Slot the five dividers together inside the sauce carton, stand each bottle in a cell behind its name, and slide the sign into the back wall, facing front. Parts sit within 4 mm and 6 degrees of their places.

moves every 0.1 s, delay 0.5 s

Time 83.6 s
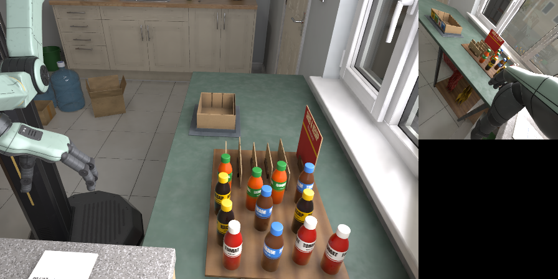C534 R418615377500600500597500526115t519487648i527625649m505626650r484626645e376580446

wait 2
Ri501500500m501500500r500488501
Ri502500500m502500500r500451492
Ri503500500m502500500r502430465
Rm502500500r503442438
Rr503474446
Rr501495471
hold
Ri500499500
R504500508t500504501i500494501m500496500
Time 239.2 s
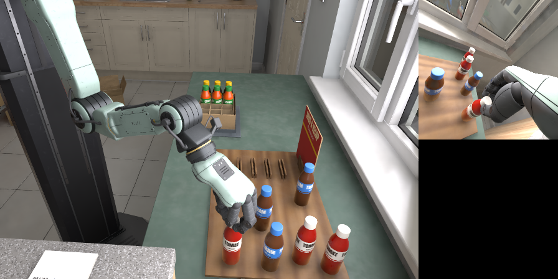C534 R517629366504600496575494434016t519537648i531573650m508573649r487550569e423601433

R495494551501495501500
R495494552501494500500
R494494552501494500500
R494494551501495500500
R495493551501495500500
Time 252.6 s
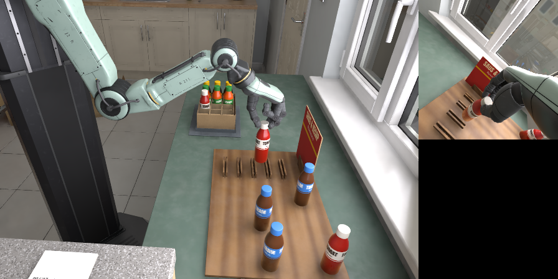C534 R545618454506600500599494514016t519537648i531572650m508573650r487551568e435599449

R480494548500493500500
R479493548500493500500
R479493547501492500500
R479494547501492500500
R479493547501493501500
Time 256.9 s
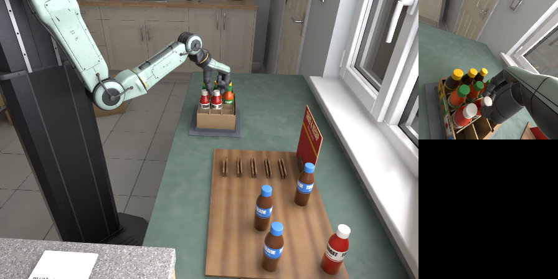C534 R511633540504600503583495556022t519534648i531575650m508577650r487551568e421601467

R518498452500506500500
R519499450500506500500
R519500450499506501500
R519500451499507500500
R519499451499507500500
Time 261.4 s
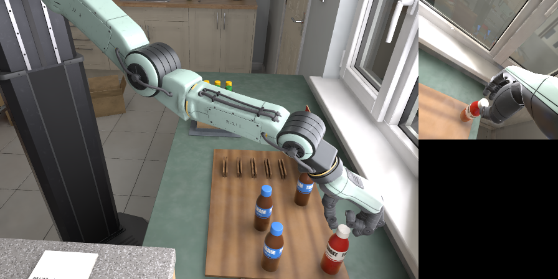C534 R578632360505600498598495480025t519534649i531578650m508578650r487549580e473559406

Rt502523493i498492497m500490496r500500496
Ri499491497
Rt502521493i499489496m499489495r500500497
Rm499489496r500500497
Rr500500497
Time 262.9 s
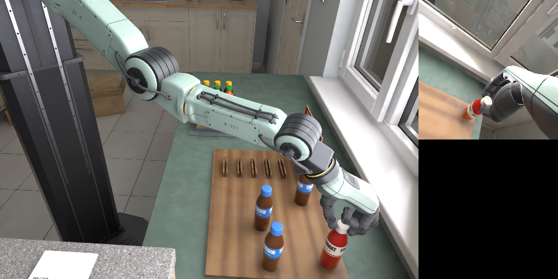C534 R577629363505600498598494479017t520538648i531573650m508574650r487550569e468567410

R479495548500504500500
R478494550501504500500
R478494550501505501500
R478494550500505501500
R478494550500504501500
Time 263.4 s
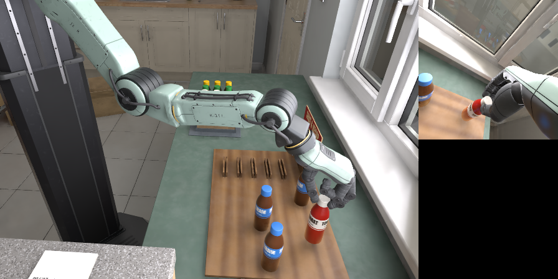C534 R570626379506600497596494474016t520538648i530573650m507574650r486551568e459581422

R478494550501504501500
R479494551501504501500
R481494551500504501500
R482494551500505501500
R482494552501505501500
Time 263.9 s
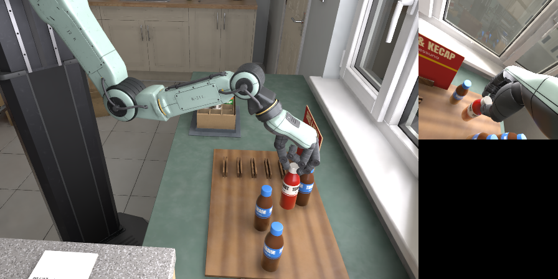C534 R558623407506600496593493465016t520538648i531573650m508574650r486551568e445593437

R483494552501504501500
R484494552500504501500
R485494553500505501500
R486494554500505500500
R488494554501504500500
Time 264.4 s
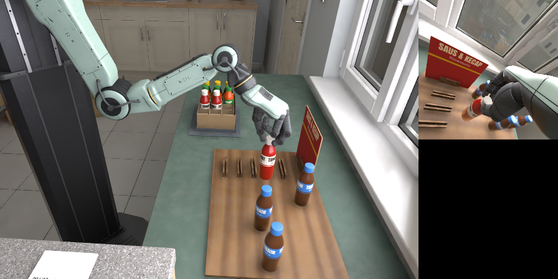C534 R546620434506600496590493457016t520538648i531573650m508574650r486551568e435598449

R489494554501504501500
R489494554500504501500
R489494554500504501500
R490493554501504501500
R491493554501505501500
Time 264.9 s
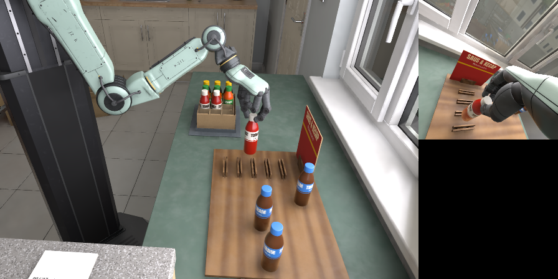C534 R538617463506600495585493449016t520538648i531573650m508574650r486551568e431599458

R490493553500505500500
R490494553500504500500
R490494553501504500500
R490493552501504500500
R490493552501504499500
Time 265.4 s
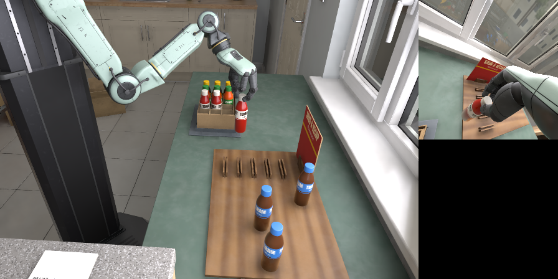C534 R532613493505600495581493442016t520538648i531573650m508574650r486551568e435596471

R490495549502504499500
R493503536501503501500
R496509522499502502500
R499507509
hold
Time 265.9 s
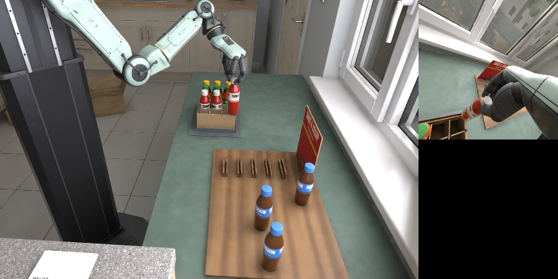C534 R527610523505600495575493434016t520538648i531573650m508574650r486551568e440588488

hold
R499499499
hold
hold
hold
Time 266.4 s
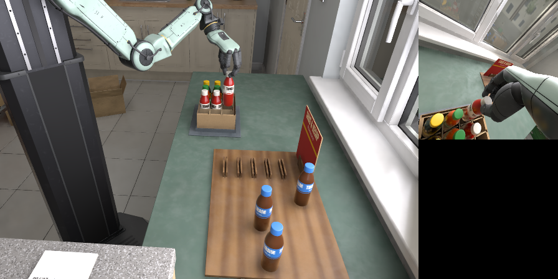C534 R524612540504600494571493430016t520538648i531573650m508574650r486551568e442581500

R500505499501499500500
R500510499
R500512499
R500514500
R500522500
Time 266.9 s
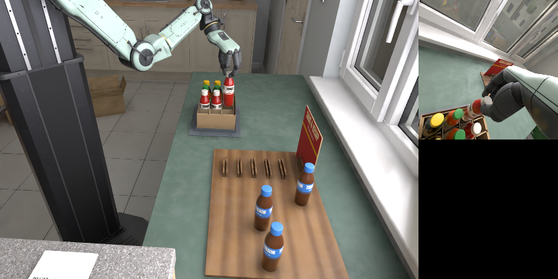C534 R524612540504600495572493430016t520538648i531573650m508574650r486551568e442582499

R499528500
R499528499
R500525500
R500519500
R500512500
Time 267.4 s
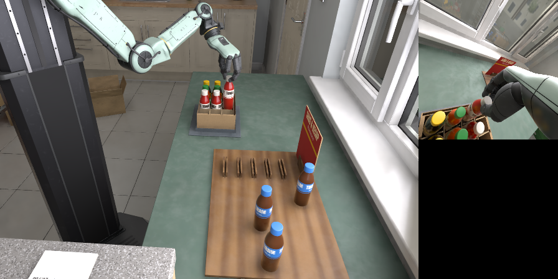C534 R524618540504600495572494431016t520538648i531573650m508574650r486551568e441583498

R500505500
Rt502529489i497485494
hold
hold
Rt501515496i499492498m500493498
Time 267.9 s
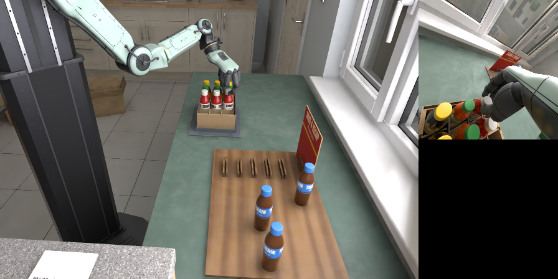C534 R524632540504600495572494431016t520538648i531573650m508574650r486551568e440585496

R499500500t501500500i500500501m500499500
Rt500499500i500501500m500501500
R500500500
Rt500500499i500501499m500501499
Rm500501500
R500497500t500496500i500505500m500505500r500500501
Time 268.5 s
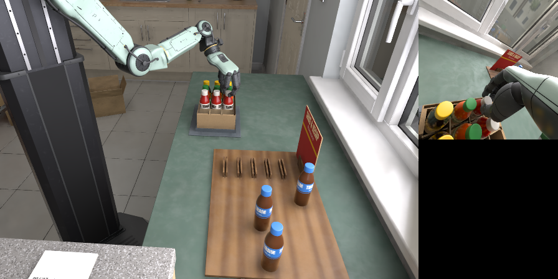C534 R524633540504600496572494431018t520537649i531574650m508574650r486551568e440585496

R500493500t499492500i499510500m500509500r500498505
R500486500i499508500r500499506
R501480497t500497500i500503500m500503500r501499507
R507479484r501499506
R514482468500499501500i500499500r500499505
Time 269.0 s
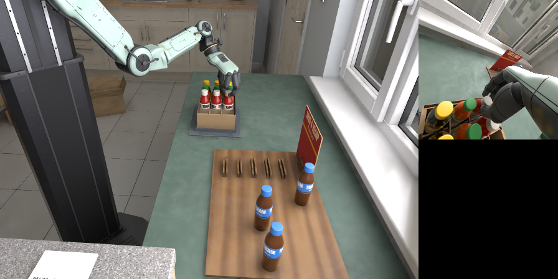C534 R524633540504600495572494431022t520535648i531576650m508576650r486551568e440585496

R518488458r500499503
R519494454500499500500
R520496453500498499500r500500501
R520496453
R519496453499499500500
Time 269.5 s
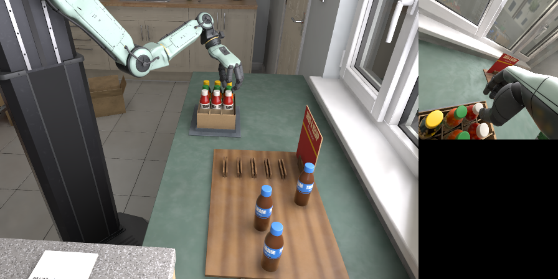C534 R527623533504600496573494432035t520529648i531583650m508584650r487549578e441586493

R520496453499498500500
R520496453
R520495453500499499500
R520496453500499499500
R520496453500499500500
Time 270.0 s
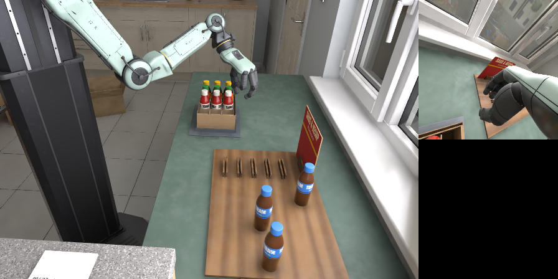C534 R536620509504600496574495433035t520529648i531583650m508584650r486549580e442590482

R520496453500498500500
R520495453
R520495453499499499500
R520496453499498499500
R520496453
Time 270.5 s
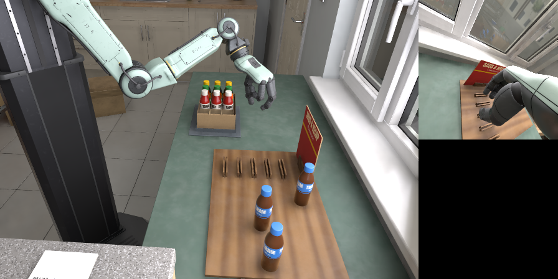C534 R547618483504600497576495436035t520529648i531583650m508584650r486549580e444592471

R520495453500499499500
R520495453500499499500
R520496454500499499500
R519496453500498500500
R519498454
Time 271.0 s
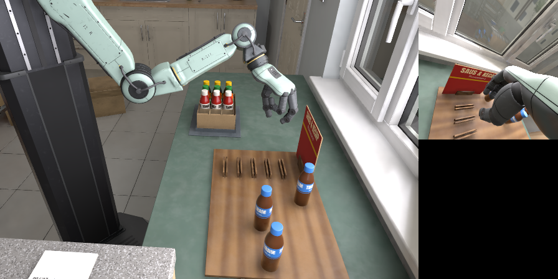C534 R558616456504600496579495438035t520529648i531583650m508584650r486549580e450591460

R518509458499499499500
R515521465
R509526479
R504524492500500499500
R500515499
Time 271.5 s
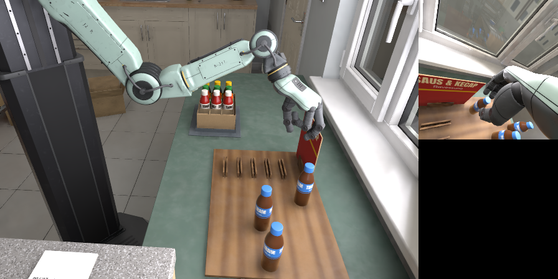C534 R569614430503600497580496441035t520529648i531583650m508584650r486549580e458586450

hold
hold
R500500501
hold
hold
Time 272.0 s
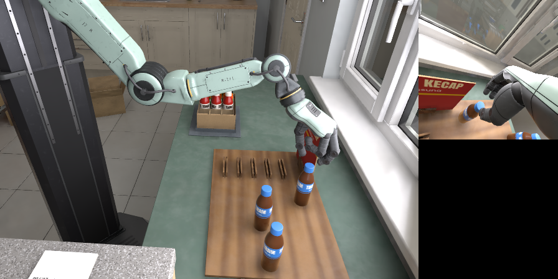C534 R575625417504600497581495441035t520529648i531583650m508584650r486549580e462583443

R500508500t500502500i500497500m500496500
R499515500t500504500i500495500m500495500
R499517500i500495500m500495500
R500516500t500503501i500495500m500495500
R500510500t500503501i500495500m500495500
R499504500t500504500i500495500m500495500
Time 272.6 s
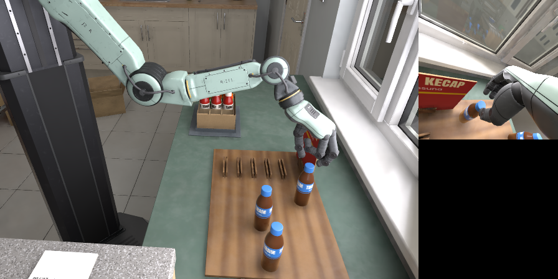C534 R575625417504600497581495441035t520529648i531583650m508583650r486549580e461584443

Rt500505500i500495500m500495500
Rt500501500i500499500m500499500
Rt501512496i499495498m500495497r500500499
Rt502524492i498490496m500490495r500500496
Rt503531488i498486494m499486493
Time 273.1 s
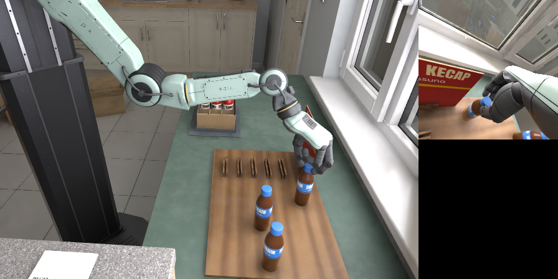C534 R575633417504600497581495441022t520534649i531575650m508575650r486549580e460585443

Rt503529489i498486495r500500496
Rm499486494r500500497
Ri497486495r500500497
Rr500501497
R500498501
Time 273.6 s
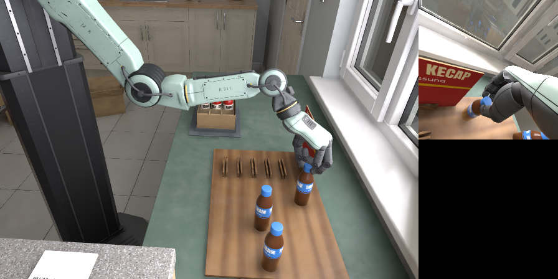C534 R575633417504600497581495441017t520537648i531573650m508573650r486549577e460585443

R497489505500499500500t502528490r500501497
R492480511500498500500
R482482525500497500500r500501497
R473488538500495500500
R469491543500494500500
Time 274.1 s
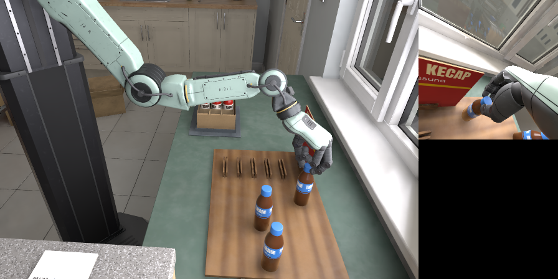C534 R575633417504600497581495441016t520538648i531573650m507573649r486549572e460585443

R469491543500494501500
R470492543500494501500
R470492543501495501500
R469492543501495501500
R469492543500494501500
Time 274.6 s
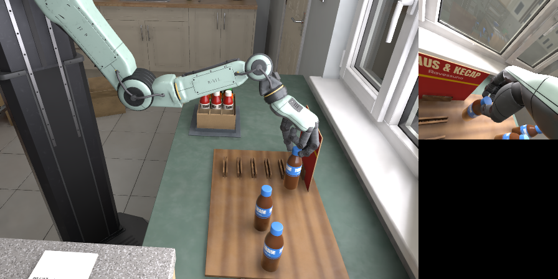C534 R566626430505600497584494447016t520538648i531573650m507573650r486551568e453590447

R470492543500494501500
R470492543500494501500
R470492543500494501500
R470492543501494501500
R469492544501494501500
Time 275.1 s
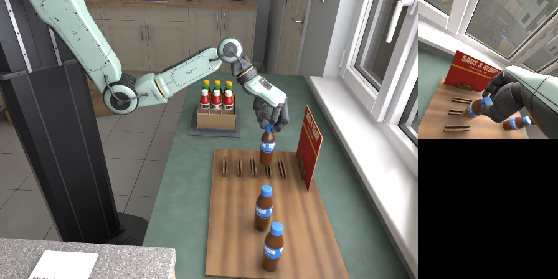C534 R547621457506600497590493457016t520538648i531573650m507573650r486551568e436598456

R469492544500494501500
R470492543500494501500
R470492543501494501500
R470492543501494501500
R470491543500494501500
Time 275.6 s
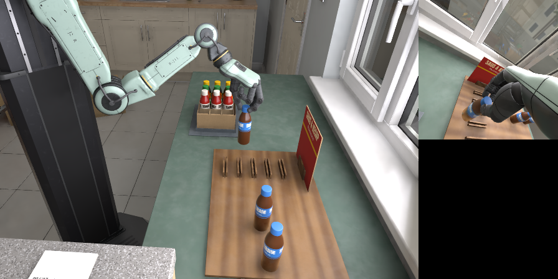C534 R532617478506600498594493466016t520538648i531573650m507573650r486551568e428600460

R470491543500495501500
R470492544500495501500
R470492544500494501500
R472493541501494501500
R479501531501496501500
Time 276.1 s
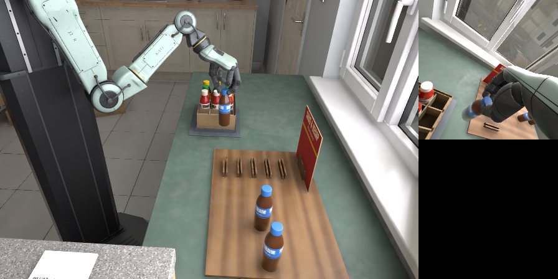C534 R516612502506600498597493477016t520538648i531573650m507573650r486551568e421602464

R486509519500497501500
R494507509
hold
hold
hold
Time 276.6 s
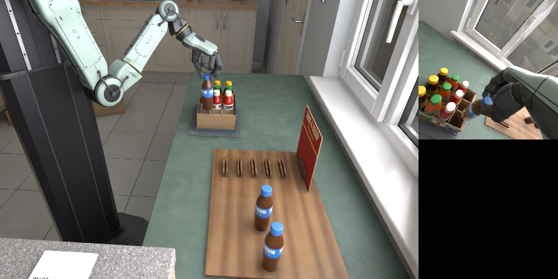C534 R500608526506600499599494487016t520538648i531573650m507573650r486551568e419601471

R499500500
hold
hold
R500499500
hold
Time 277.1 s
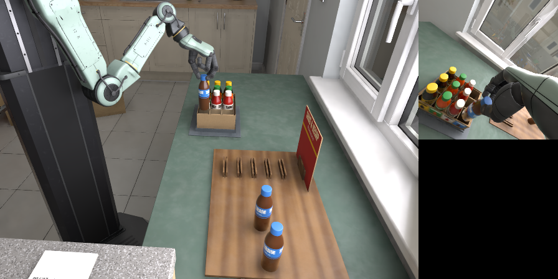C534 R498611529506600499599494489016t520538648i531573650m507573650r486551568e418601472

hold
R500504499
R500510499501500500500
R500513499
R500514500
R500521500
R500528500
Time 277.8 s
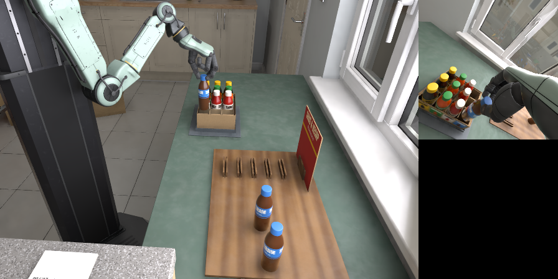C534 R498611529505600499599494489016t520538648i531573650m507573650r486551568e418601472

R500529500
R500527499
R500520499
R500512500
R499506500
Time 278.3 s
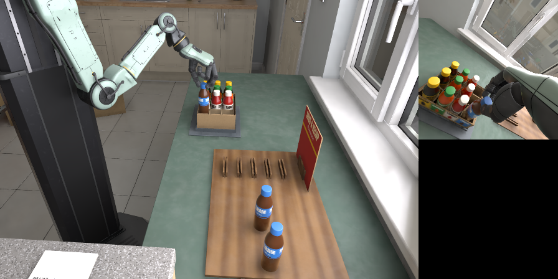C534 R498621529505600499599495489016t520538648i531573650m507573650r486551568e415602469

hold
hold
hold
R500500500t502521493i498488496m500489495r500501499
R500499500t500507499i499496499m500496499r500501500
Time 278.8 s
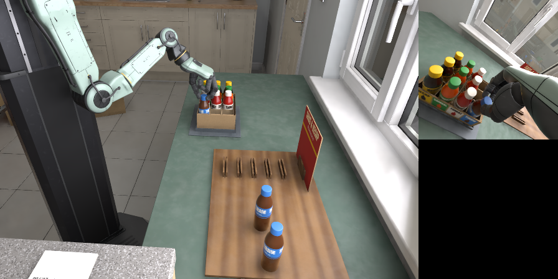C534 R498633529505600499599495489016t520538648i531573650m507573650r486551568e412603465

Rt500499500i500501500m500501500r500499500
Rr500499501
Ri500501500m500501500
R500499500t500500499i500501500m500501500
R500497500t500498500i500503500m500503500
R500494500t500494500i500507500m500507500r500499503
R500486500t500493501i500507500m501507500r500499506
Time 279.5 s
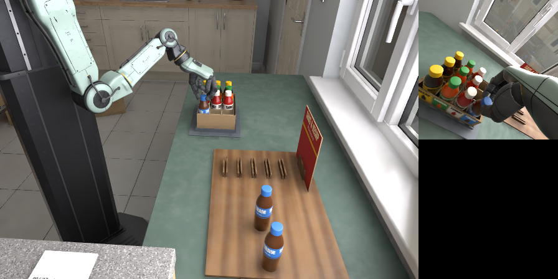C534 R498633529505600499599495489019t519536649i531573650m507574650r486551568e412603465

R501479497t500496500r500499507
R506480482r500499507
R511485466r500499505
R514492455
R516497450
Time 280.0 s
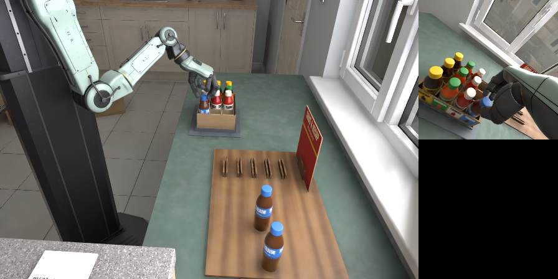C534 R498631529505600499599495489029t519532648i531580650m507580650r486550570e412603465

R516499449r500500501
R516499451
R516500451
R516500450
R516499450
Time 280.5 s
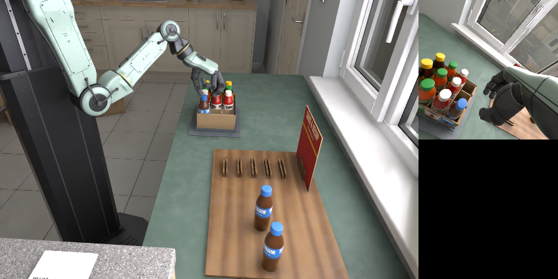C534 R503623513505600500599495489035t519529648i531583650m508583650r486548579e411603461

R516499450
R517499450
R516500450499501500500
R516499450
R516499451
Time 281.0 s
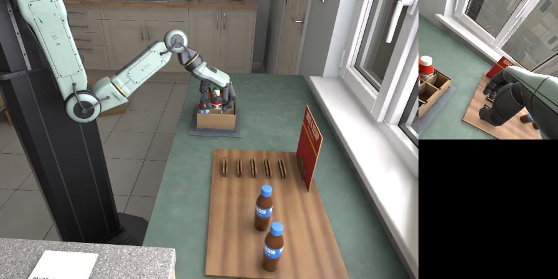C534 R512622482505600500599495489035t519529648i531583650m508583650r486548580e407604453

R516500451499501499500
R516499450
R516499450
R517499450
R516500450
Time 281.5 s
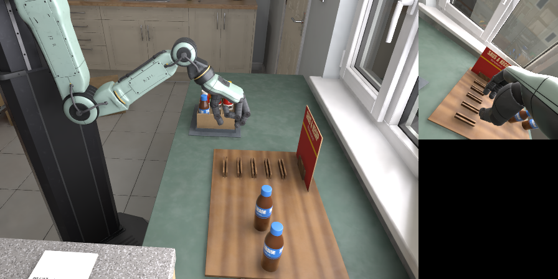C534 R520622457505600500599495489035t519529648i531583650m508583650r486548580e409604451

R516499450
R516499451
R516499450
R516499450
R515500453
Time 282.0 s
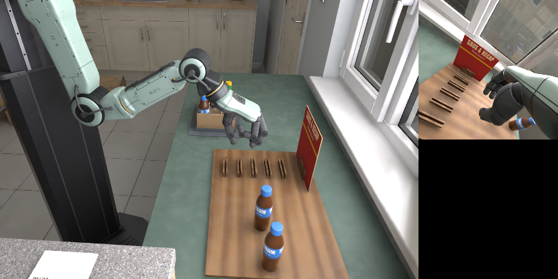C534 R529622429505600500599495488035t519529648i531583650m508583650r486548580e419603446

R511507465
R506512480
R502508492
R500503499
hold
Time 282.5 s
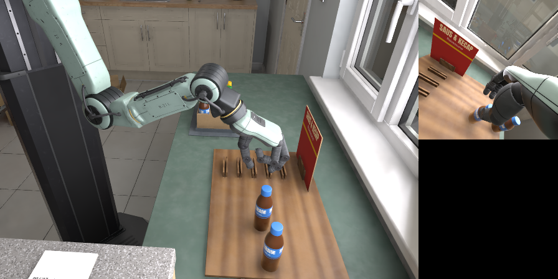C534 R538622401505600500599495488035t519529648i531583650m508583650r486548580e431599436

hold
R500507500500501500500i500498500m500498500
R500515500t500504501i500495500m500495500
R500518501m500495500
R500516501t500504500i500495500m500494500
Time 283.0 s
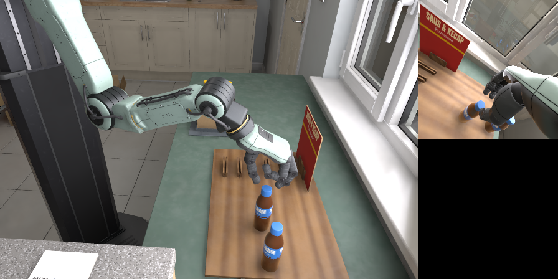C534 R540625392505600499599495488035t519529648i531583650m508583650r486548580e435596431

R500511500t500506500i500495500m500494500
Ri500495500m500494500
R500501500t500505500i500495500m500494500
Rt500505498i499497499m500497498
Rt501517495i498493498m499492496r500500497
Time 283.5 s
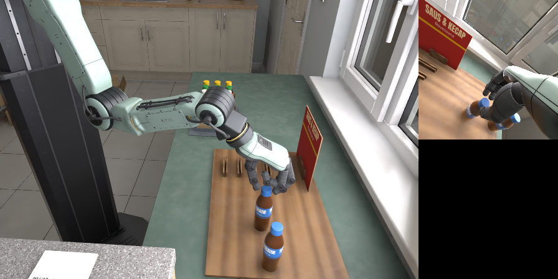C534 R540631393505600499599495487027t519532649i531578650m508579650r486548580e434597432

Rt503528490i498488496m499488494r500500496
Rt503531489i498486495m499486494
Ri498485495m500485494r500500497
Rr500500497
Rr500500497
Rm499485493r500501497
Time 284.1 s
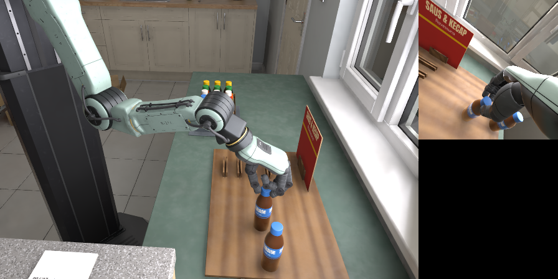C534 R540633393505600499599495487018t519536649i531574650m508574650r486548579e433597432

R499498501r500501497
R498489506
R497480514500498500500r500501497
R493482530500495500500
R490488545500494500500
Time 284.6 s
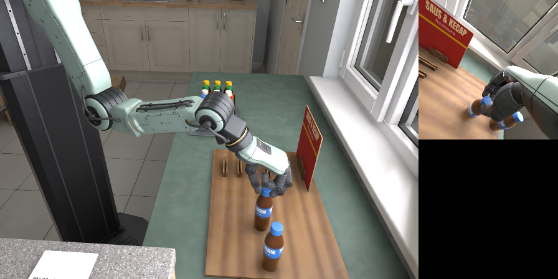C534 R540633393505600499599495487016t519537649i531573650m509573650r486549573e433597432

R488490552500493500500t504530489r500502498
R488491553500493500500
R488492552500493501500
R488492552501492501500
R488491551501492500500
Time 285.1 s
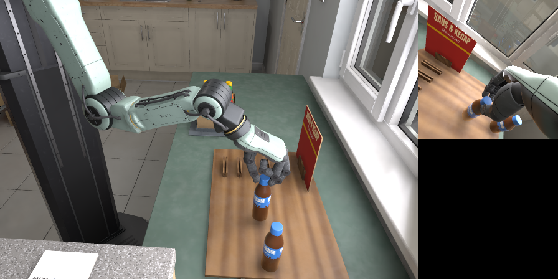C534 R539628400506600499599494491016t519537649i531573650m509573650r486550569e431598435

R488491552501492500500
R488491553501493500500
R489492552501493500500
R489491552501492500500
R488491552501492501500
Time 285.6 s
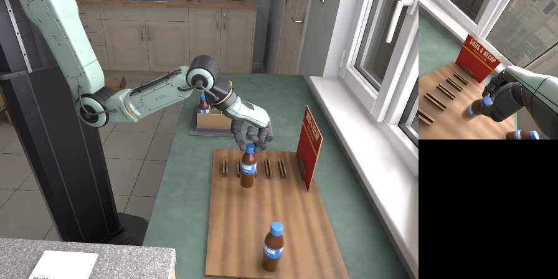C534 R532623429505600499600495504016t520537649i531573650m509573650r486552567e423602444

R488491552501493500500
R488492552500493500500
R488492552500492500500
R489491552501492500500
R489491552501493500500
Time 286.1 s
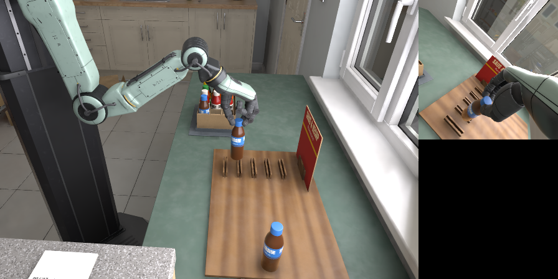C534 R526618458506600500598494518016t520537649i531573650m509573650r486552567e418603450

R488491552501493501500
R488491551501492501500
R488490552501492500500
R488491551501493500500
R489493549501493500500
